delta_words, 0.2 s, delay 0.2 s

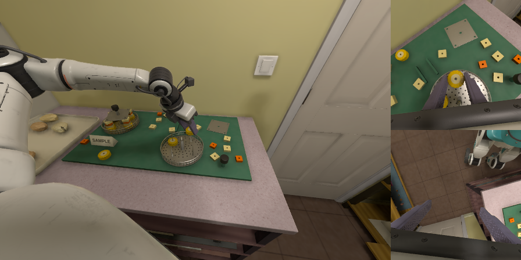R 428 169 39, 0 100 0, -85 0 52, 128. L -21 353 440, 27 90 35, 78 0 -62, 43. Base. Head 32 39. Camera 432, 0 63 78, 100 0 0

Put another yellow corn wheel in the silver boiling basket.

R down 1 away 1 tipaway 0 L down 55 tipnear 1 close 6 B500500500
